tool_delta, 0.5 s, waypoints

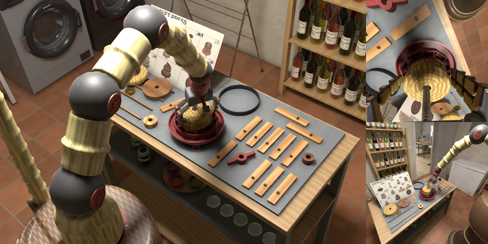R -31 1192 1221, -8 97 24, -94 0 -33, 127. Base. Camera 1315, -5 71 71, 100 7 0

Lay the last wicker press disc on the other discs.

R500501500500500501505
